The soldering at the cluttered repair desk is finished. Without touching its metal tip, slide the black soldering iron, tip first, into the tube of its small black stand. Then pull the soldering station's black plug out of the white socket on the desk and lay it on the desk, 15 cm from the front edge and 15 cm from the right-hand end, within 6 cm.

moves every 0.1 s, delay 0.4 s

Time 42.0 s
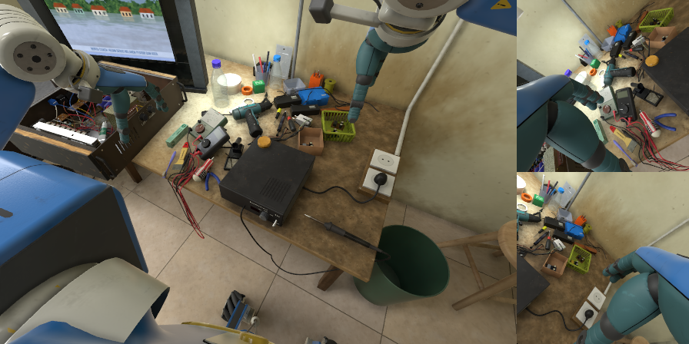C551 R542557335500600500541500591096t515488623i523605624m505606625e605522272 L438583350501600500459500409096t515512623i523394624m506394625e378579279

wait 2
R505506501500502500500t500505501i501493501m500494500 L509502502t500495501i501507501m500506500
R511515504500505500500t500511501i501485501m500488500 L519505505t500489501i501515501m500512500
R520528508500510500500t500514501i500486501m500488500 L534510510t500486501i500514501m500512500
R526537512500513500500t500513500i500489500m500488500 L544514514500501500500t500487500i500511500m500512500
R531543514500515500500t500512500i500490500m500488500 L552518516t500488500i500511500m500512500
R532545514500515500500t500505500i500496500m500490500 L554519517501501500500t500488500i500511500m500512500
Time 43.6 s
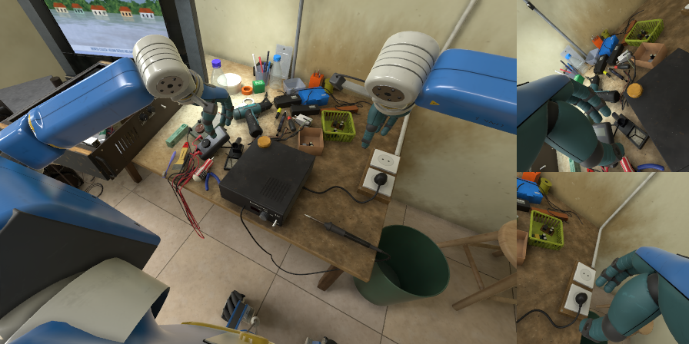C552 R567595348500600500576501565040t516523623i523577625m506579624e609541273 L481599362500600499457499410029t516472622i523428625m506426624e396576311

R532546515501512499500 L552516472m500497500
R532546515501512499500 L551516469
R530544514501510500500 L550516467500501499500
R528541512501509500500 L550516467
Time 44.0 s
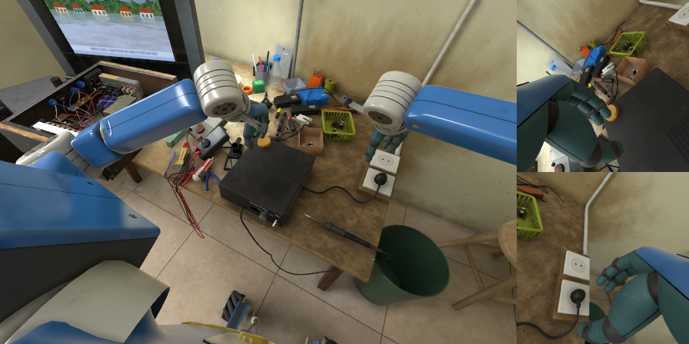C552 R579614354499600499587501549055t515512624i524582625m506582625e607551275 L503607356500600500455500411041t515480624i523424625m506425626e414585321

R522531509500507500500 L550516468500501500500
R515521506 L550516468500501500500
R507509503501502500500 L549519468500501500500
L548521468
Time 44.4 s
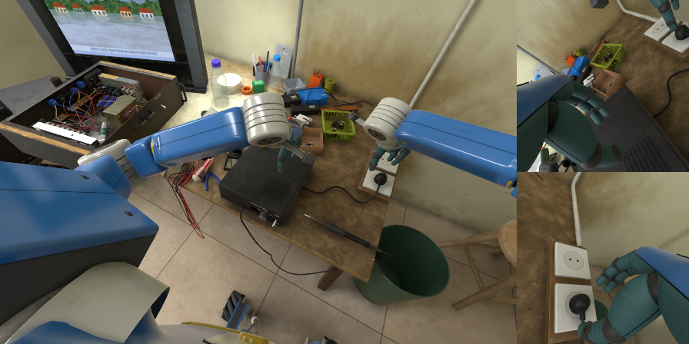C552 R591632360500600500593501536056t515511624i524582625m506582625e603560277 L523614344500600500454500411044t515482624i523424625m506424625e432593324

L546526469500501500500e543511491
L544529471
L541534472
L538537473500501499500
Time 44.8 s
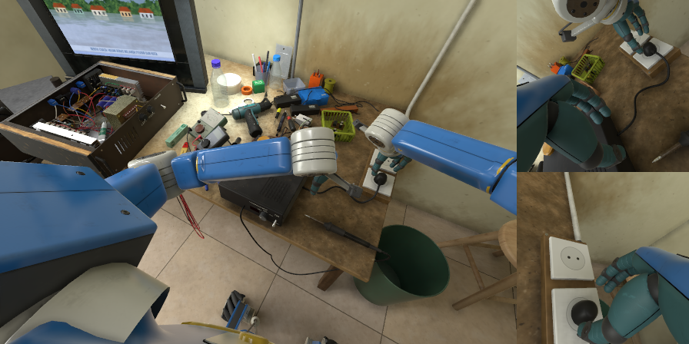C552 R595638361499600499595501532056t515511624i524582625m506582625e600564278 L539620334500600500454500411044t515482624i523424626m506424625e447598324

L534539475
L529538478
L522530483
L515521489e513503491
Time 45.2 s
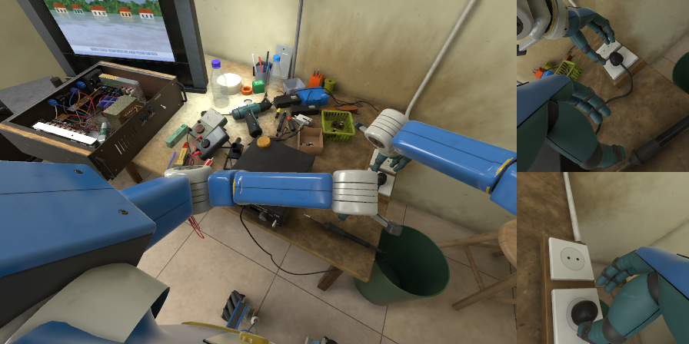C552 R595638362500600500595500532056t515511624i524582625m506582625e600564278 L557633323499600500453499412044t515482624i523424626m506424625e463603319

L507510495
hold
hold
hold
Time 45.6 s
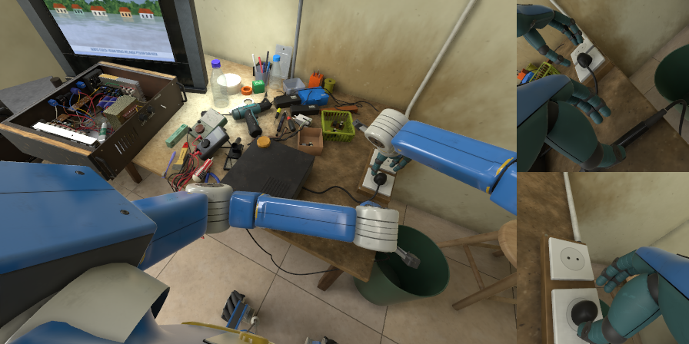C551 R595638362500600500595500532056t515511624i524582625m506582625e600564278 L567647315500600500452499412044t515482624i523424626m506424625e473608311

hold
hold
hold
R499497499 L499497499
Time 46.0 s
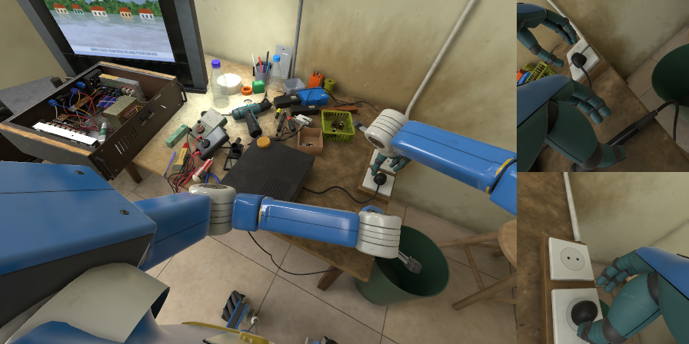C551 R595638362500600500595500532056t515511624i524582625m506582625e600564278 L569649314500600499452500412044t515482624i523424626m506424625e474608311

hold
hold
L499498500
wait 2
L499500499t500494500i500505500m500505500
L500502499
L500503499t500494500i500505500
L500503499t500495499
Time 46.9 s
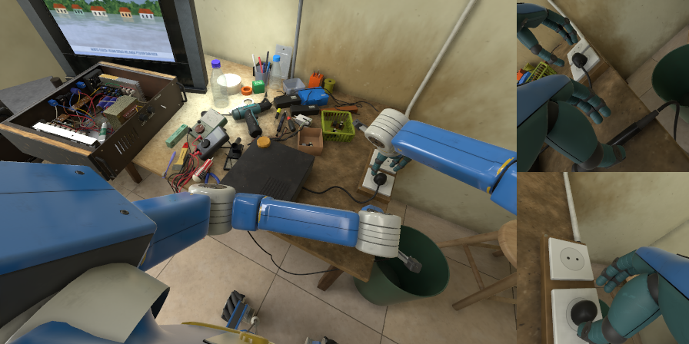C551 R595637361500600500595500532056t515511624i524582625m506582625e600564278 L568648314500600499452500412044t515482624i523424626m506424625e474608311

L499504499t501481495i499510498m500509498
L500504498t500494499i500504499m500503499
L500503498501501500500t501485496i500509498m500508498
L500503498t499510502i501496501m500497501
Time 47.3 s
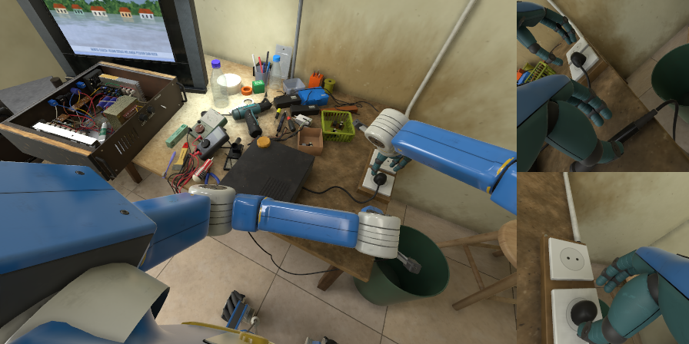C551 R595637361500600500595500532056t515511624i524582625m506582625e600564278 L569650314500600499452500412032t515476624i523429626m506429625e474608310

L499504499
L499505500
L500504500m500498501
L500504499t500502501
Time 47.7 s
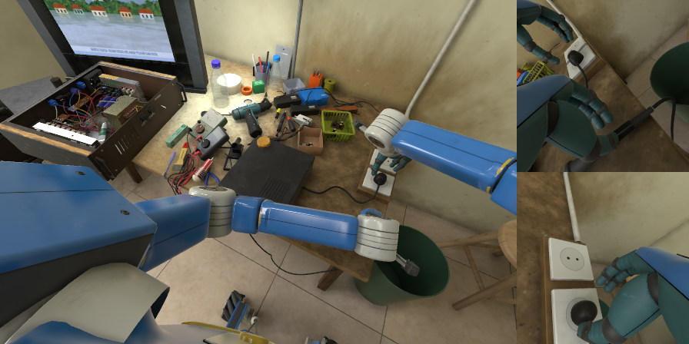C551 R595637361500600500595500532056t515511624i524582625m506582625e600564278 L569652313500600500452500413013t516463622i523437624m506435624e474609310

L499505499
L499505499
L499505500
L499499500
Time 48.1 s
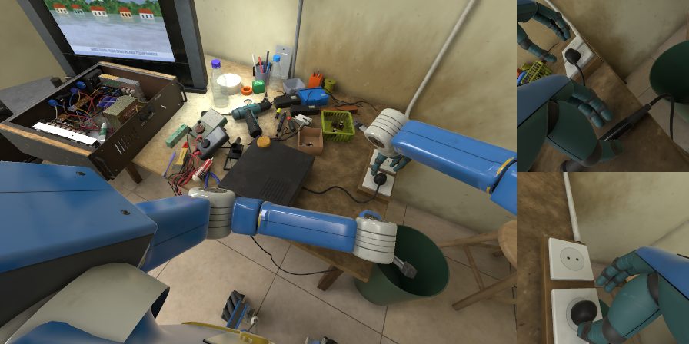C551 R595637361500600500595500532056t515511624i524582625m506582625e600564278 L569654313500600500452500413029t515475624i524431625m506430625e474609309

Lt501500500
hold
hold
Lt501500500
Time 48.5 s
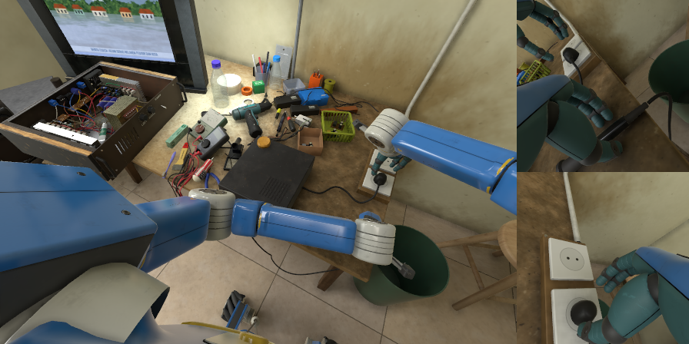C551 R595637362500600500595500532056t515511624i524582625m506582625e600564278 L569655314500600500451500413030t514475624i524431625m506430625e474610309

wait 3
L500498499
hold
hold
L499498500
hold
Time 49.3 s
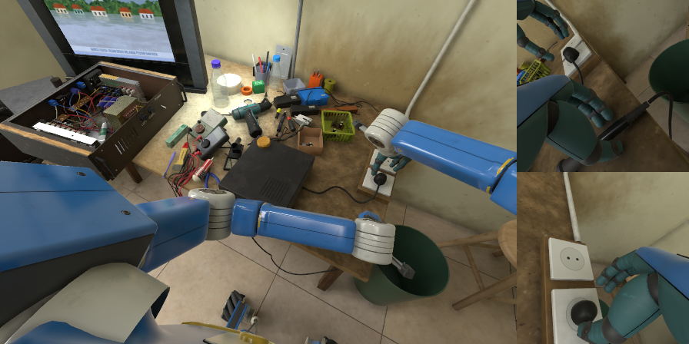C551 R595637361500600500595500532056t515511624i524582625m506582625e600564278 L569655313500600500452500413030t515476625i524431625m506430625e474610309

Lt500498500i500501500m500501500
Lt500495500i500505500m500505500
Lt500495500
Lt500495500i500505500m500505500
Lt500495500i500505500m500505500
Li500505500m500505500
Lt500495500i500505500m500505500
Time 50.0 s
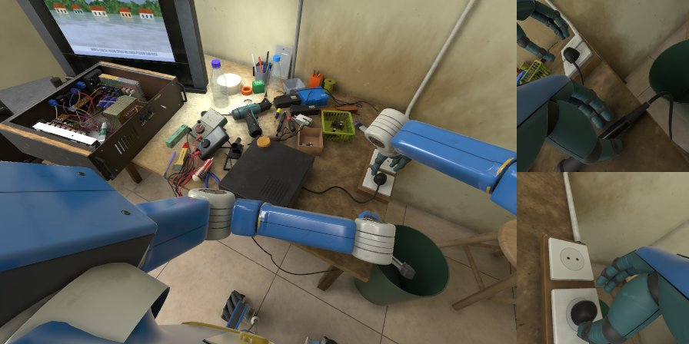C551 R595637361500600500595500532056t515511624i524582625m506582625e600564278 L569654313500600500452500413023t516472625i524435625m506434625e474610309

Lt499500500i500501500m500505500
Lt500498499i500501499m500501499
Lt501488496i499506498m500505497
Lt502477492i498510497m500508496
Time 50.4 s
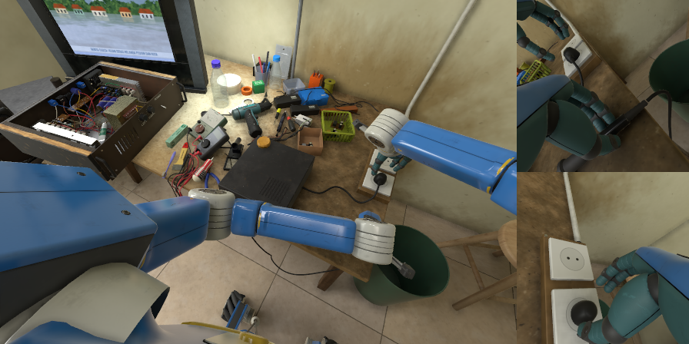C551 R595637361500600500595500532056t515511624i524582625m506582625e600564278 L569654313500600500452500413014t516468625i524440626m506439626e474610309

Lt502473490i498512496m499511495
Lt502475490i498512495
L500494500i498513495m499513494
L500485500
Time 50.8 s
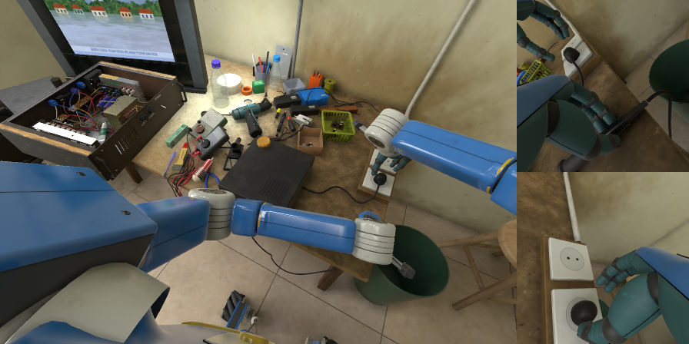C551 R595637361500600500595500532056t515511624i524582625m506582625e600564278 L569654313500600500452500413011t516466624i524441625m507441625e474610309

L497474498500503500500i497513495
L493467495499508500500
L490467493499514500500
L488472492499518500500
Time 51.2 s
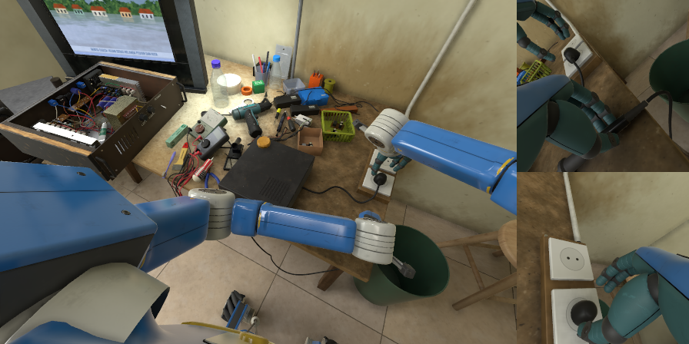C551 R595637361500600500595500532056t515511624i524582625m506582625e600564278 L569653313500600500452500412009t515465624i524441625m506441625e474610309

L486478491499520500500e480489518
L486480491499520500500e479488517
L486479491499520500500e480488516
L486479490499519499500e481488514
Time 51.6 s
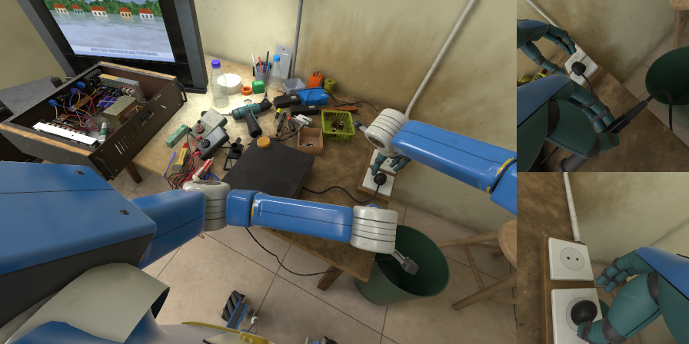C551 R595637361500600500595500532056t515511624i524582625m506582625e600564278 L565641311500600499438499421009t515465624i524441625m507441625e470606314

L484480492498519499500
L481480495498520500500
L476481502498520500500
L469483509497519500500
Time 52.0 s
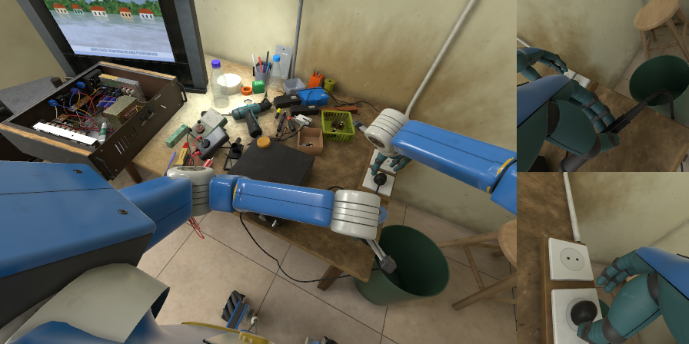C551 R595637361500600500595500532056t515511624i524582625m506582625e600564278 L560633308500600498419499441009t515465624i524441625m507441625e462602320

L461485518497518500500
L455487525496518499500
L451488529496517499500
L451489530496516499500
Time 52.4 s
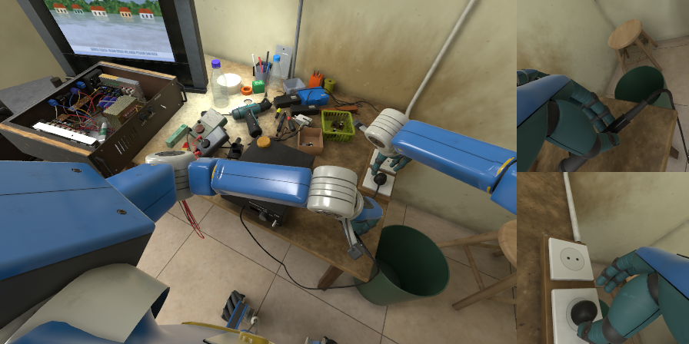C551 R595637361500600500595500532056t515511624i524582625m506582625e600564278 L553627307500600496408499461009t515465624i524441625m507441625e454597324

L452489530496516500500
L452490531496516500500
L453489531495515500500
L453488531494513500500
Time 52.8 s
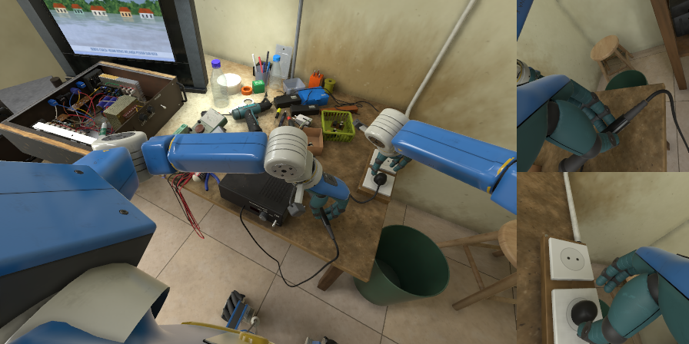C552 R595637361500600500595500532056t515511624i524582625m506582625e600564278 L533622318500600491401499487009t515465624i524441625m507441625e427585327

L453487531492511501500
L454486531491508501500
L455486532489505501500
L455484533488503502500
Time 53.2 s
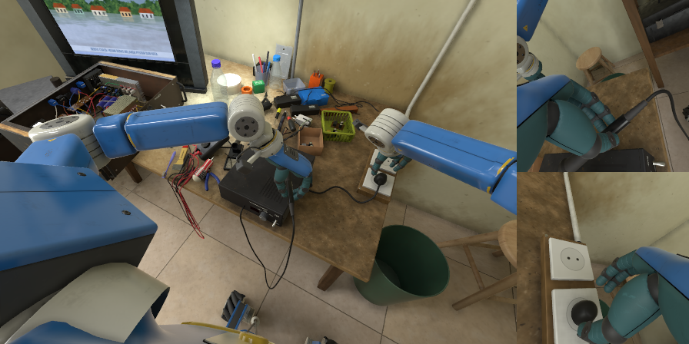C552 R595637361500600500595500532056t515511624i524582625m506582625e600564278 L515618331498599485400499507009t515465624i524441625m507441625e411575324

L456485533487502502500
L457486532486501503500
L460492528485500503500
L464499523485500503500
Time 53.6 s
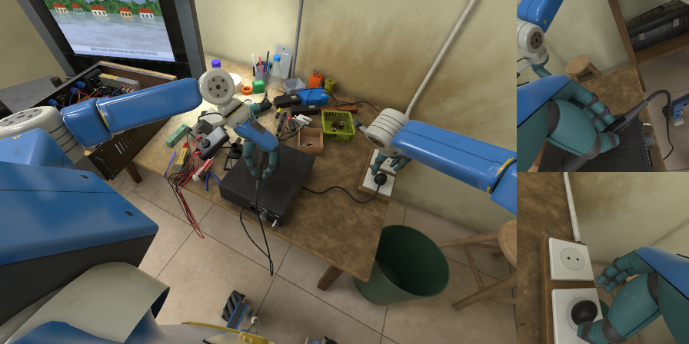C552 R595637361500600500595500532056t515511624i524582625m506582625e601564278 L497613343496596471401500515009t515465624i524441625m507441625e405570321

L471504516487500503500
L480505510490500502500
L489503504494500502500
L496501501
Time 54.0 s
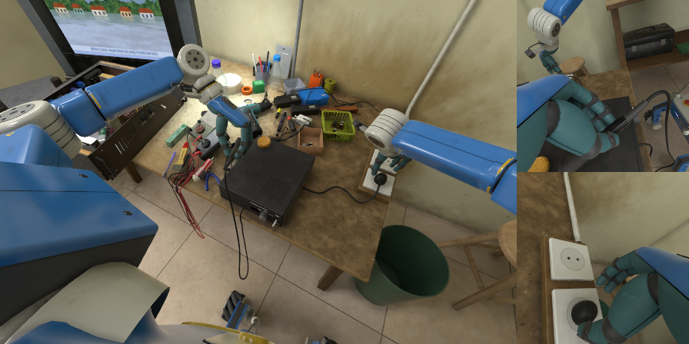C552 R595637361500600500595500532056t515511624i524582625m506582625e601564278 L480610355493588453401500515009t515465624i524441625m507441625e406569323

hold
L500498499
Lt504476490
hold
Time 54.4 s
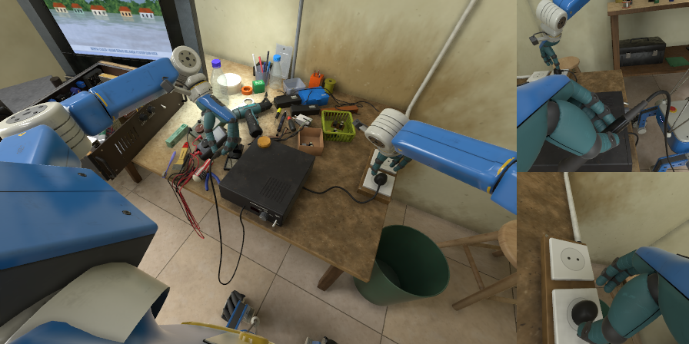C552 R595637361500600500595500532056t515511624i524582625m506582625e601564278 L475612357491583444401500515009t515465624i524441625m507441625e409570324

hold
L502498498
hold
L502498498
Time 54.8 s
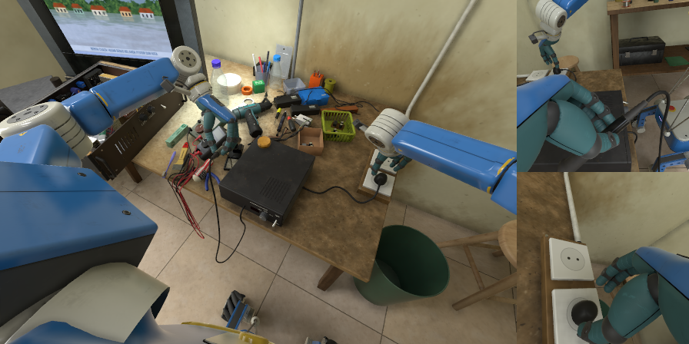C552 R595637361500600500595500532056t515511624i524582625m506582625e601564278 L475612357491583445401500515009t516465624i524441625m507441625e409570324

hold
hold
hold
hold
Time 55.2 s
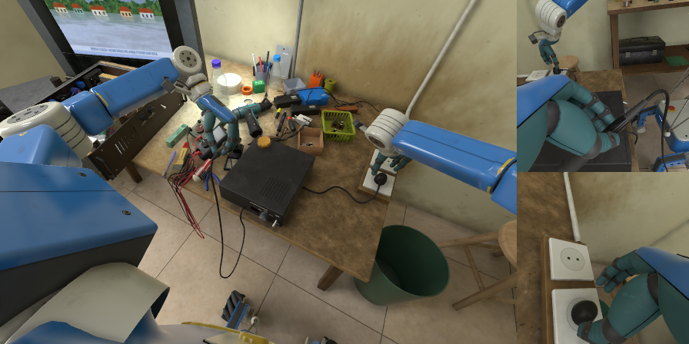C552 R595637361500600500595500532056t515511624i524582625m506582625e601564278 L475612357491583445401500515009t516465624i524441625m507441625e409570324

hold
hold
hold
hold
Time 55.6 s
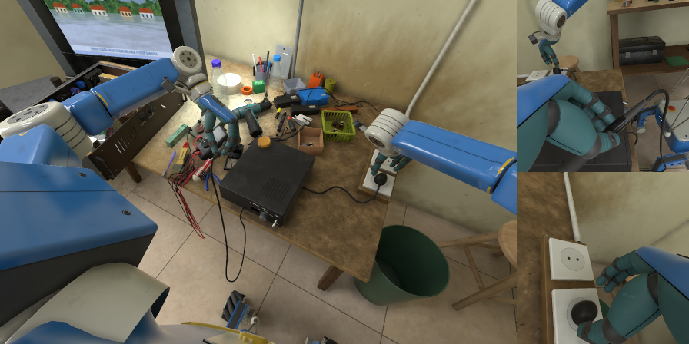C552 R595637361500600500595500532056t515511624i524582625m506582625e601564278 L475612357491583445401500515009t516465624i524441625m507441625e409570324

hold
hold
hold
hold
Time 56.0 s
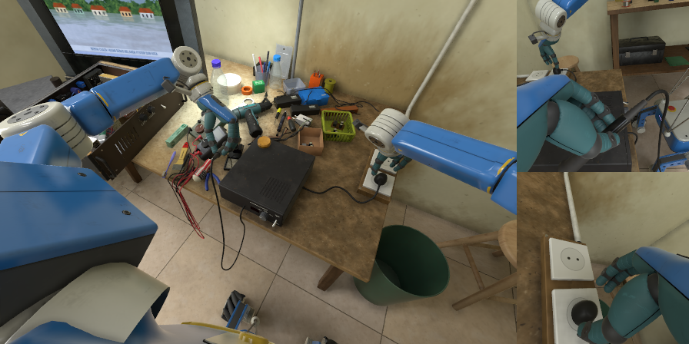C552 R595637361500600500595500532056t515511624i524582625m506582625e601564278 L475612357491583445401500515009t516465624i524441625m507441625e409570324

hold
hold
hold
hold
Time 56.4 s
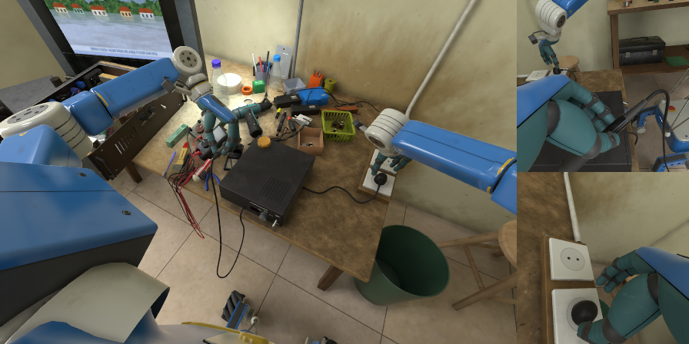C552 R595637361500600500595500532056t515511624i524582625m506582625e601564278 L475612357491583445401500515009t516465624i524441625m507441625e409570324

hold
hold
hold
Lt502476490
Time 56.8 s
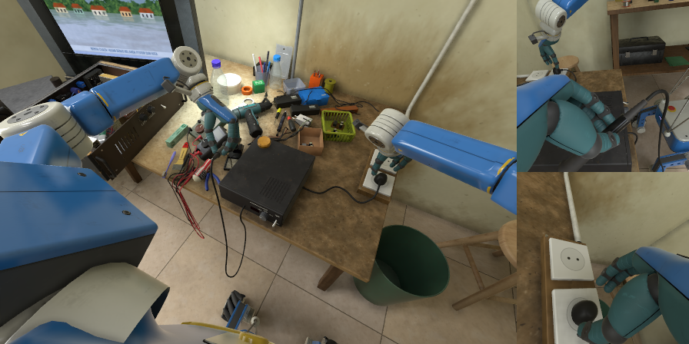C552 R595637361500600500595500532056t515511624i524582625m506582625e601564278 L475612357491583445401500515009t516465624i524441625m507441625e409570324

hold
hold
hold
hold
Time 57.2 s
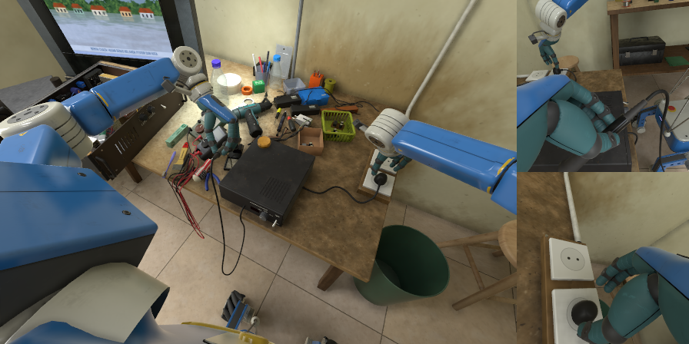C552 R595637361500600500595500532056t515511624i524582625m506582625e601564278 L475612357491583445401500515009t516465624i524441625m507441625e409570324

hold
hold
hold
hold
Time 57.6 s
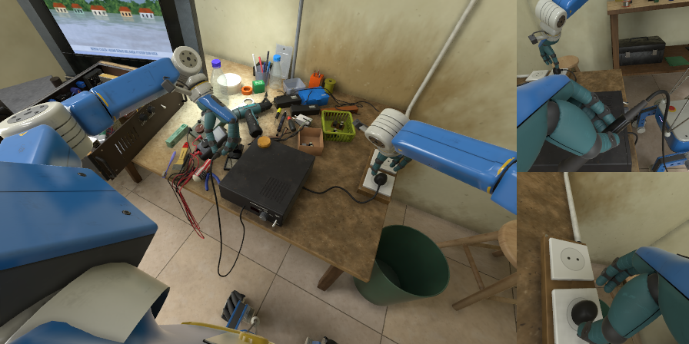C552 R595637361500600500595500532056t515511624i524582625m506582625e601564278 L475612357491583445401500515009t516465624i524441625m507441625e409570324

hold
hold
hold
hold
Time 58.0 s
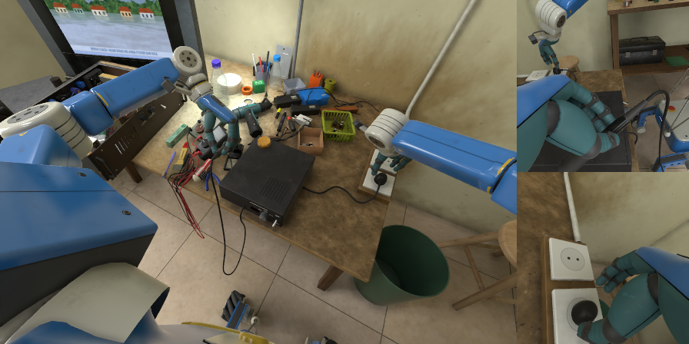C552 R595637361500600500595500532056t515511624i524582625m506582625e601564278 L475612357491583445401500515009t516465624i524441625m507441625e409570324

hold
hold
hold
L500505501498501499500
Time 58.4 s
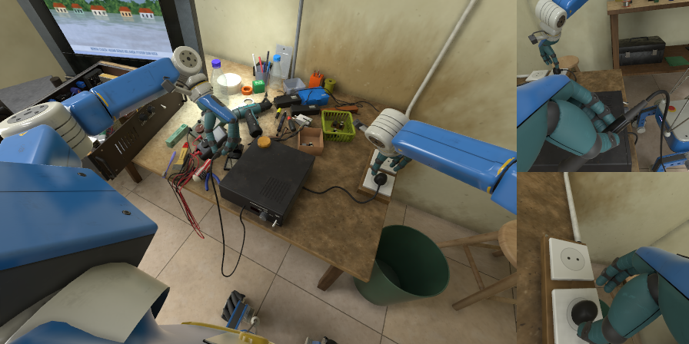C552 R595637361500600500595500532056t515511624i524582625m506582625e601564278 L475612357491583445401500515009t516465624i524441625m507441625e409570324

L500511505495502499500
L501515508494502499500
L502513510496502499500
L502510510
L502507510
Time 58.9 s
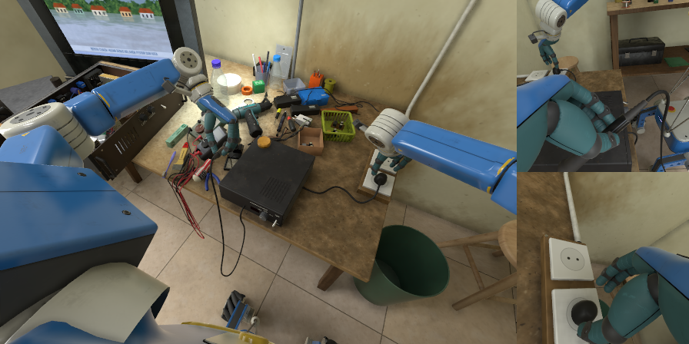C552 R595637361500600500595500532056t515511624i524582625m506582625e601564278 L475613358491582443401501516009t516465624i524441625m507441625e409571324

L501507509502500500500
L501509508504500500500
L501509507506500500500
L502510506506500500500
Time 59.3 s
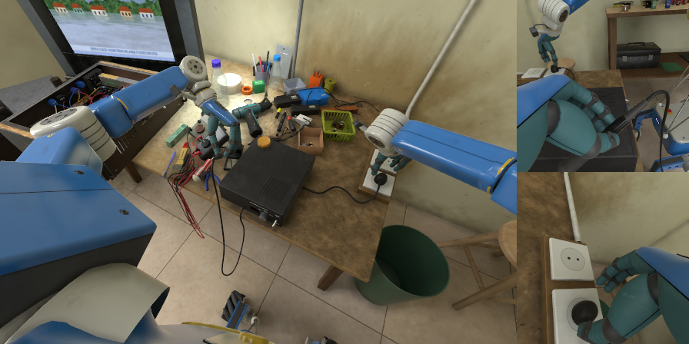C552 R595637361500600500595500532056t515511624i524582625m506582625e601564278 L475618362491579439402503518009t516465624i524441625m507441625e416575327

L502510506506500499500
L502510506505500499500
L501509507505500499500
L501507507504500500500
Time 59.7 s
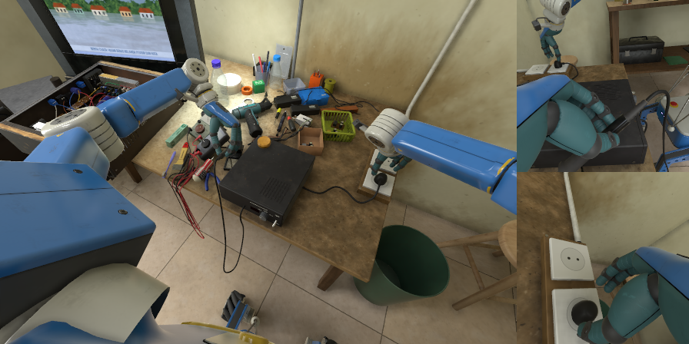C552 R595637361500600500595500532056t515511624i524582625m506582625e601564278 L476623365491582443402502518009t516465624i524441625m507441625e420576328

L502506507503500500500
L502505507503500500500
L501505505503500499500e506499503
L500504503504500499500e502498502
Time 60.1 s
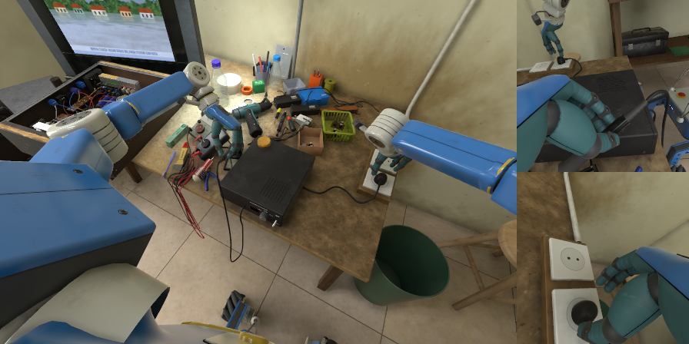C552 R595637361500600500595500532056t515511624i524582625m506582625e601564278 L476628369492586449402502518009t516465624i524441625m507441625e421577328

L500504500505500499500
L500502497505500500500
L500501497504500500500
hold
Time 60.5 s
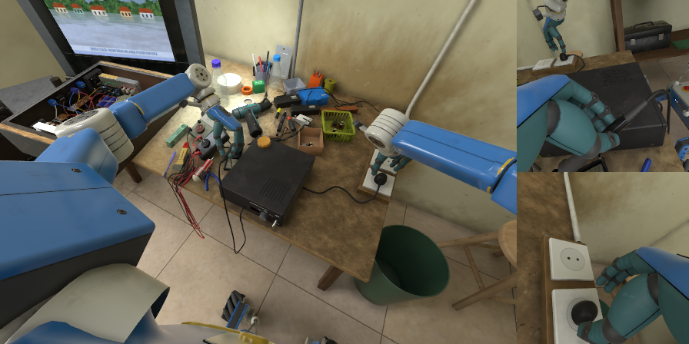C552 R595637361500600500595500532056t515511624i524582625m506582625e601564278 L477631371493587452402502518009t516465624i524441625m507441625e423577329

hold
hold
hold
hold
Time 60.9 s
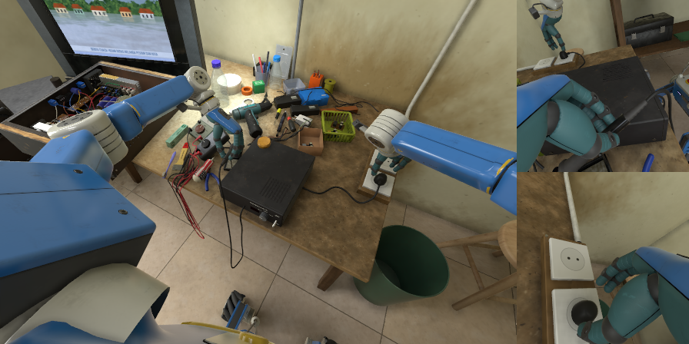C552 R595638361500600500595500532056t515511624i524582625m506582625e601564278 L477632371493590457402501518009t516465624i524441625m507441625e421577328

hold
hold
hold
hold
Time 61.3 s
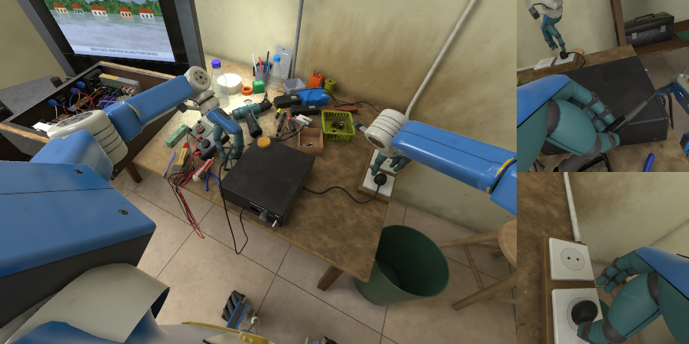C552 R595638361500600500595500532056t515511624i524582625m506582625e601564278 L477632371493590457402501518009t516465624i524441625m507441625e421577328

hold
hold
hold
hold
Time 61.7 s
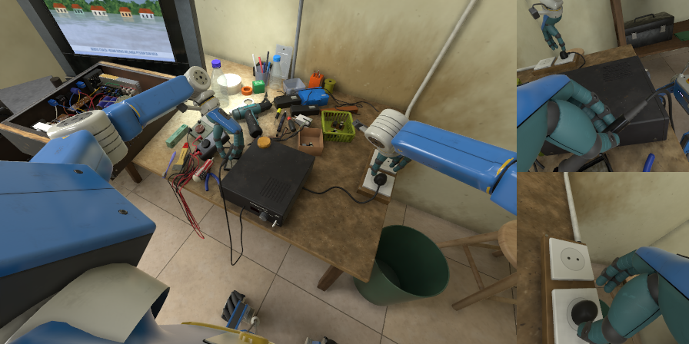C552 R595638361500600500595500532056t515511624i524582625m506582625e601564278 L477632371493590457402501518009t516465624i524441625m507441625e421577328

hold
Li498512496
hold
hold
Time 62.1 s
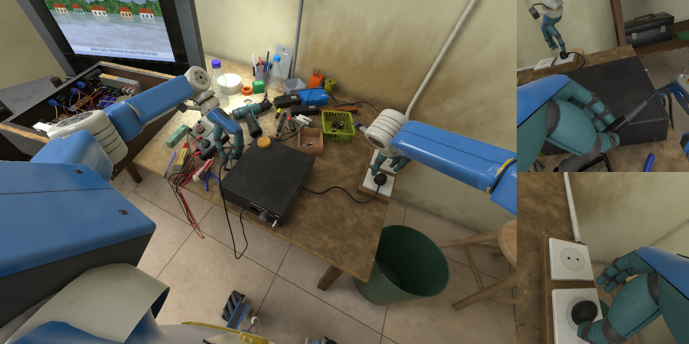C552 R595638361500600500595500532056t515511624i524582625m506582625e601564278 L477632371493590457402501518009t516465624i524441625m507441625e421577328

hold
hold
hold
hold
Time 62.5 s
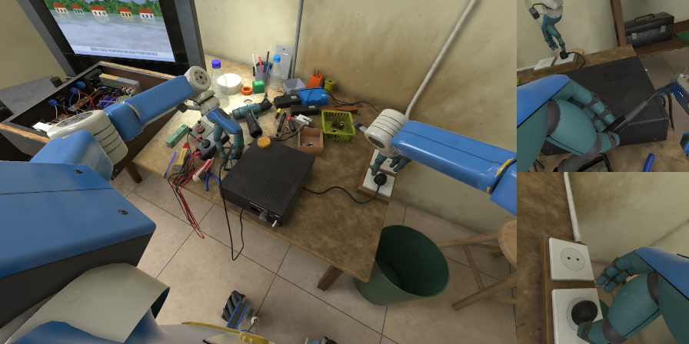C552 R595638361500600500595500532056t515511624i524582625m506582625e601564278 L477632371493590457402501518009t516465624i524441625m507441625e421577328

hold
hold
hold
hold
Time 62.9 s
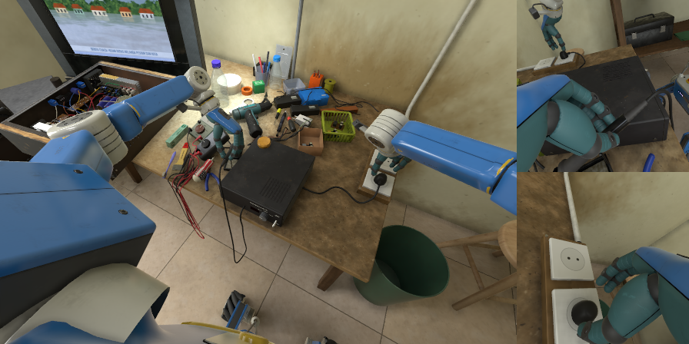C552 R595638361500600500595500532056t515511624i524582625m506582625e601564278 L477632371493590457402501518009t516465624i524441625m507441625e421577328

hold
hold
hold
hold
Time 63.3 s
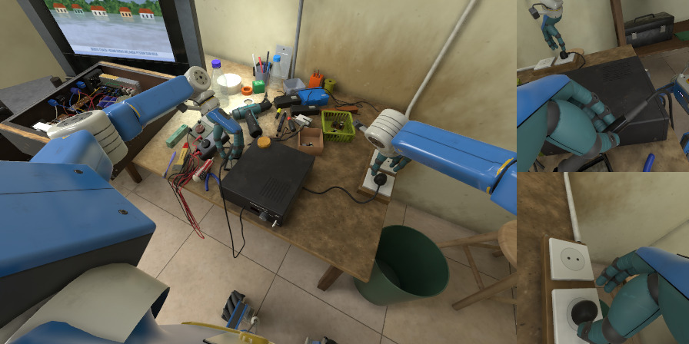C552 R595638361500600500595500532056t515511624i524582625m506582625e601564278 L477632371493590457402501518009t516465624i524441625m507441625e421577328

hold
hold
hold
hold
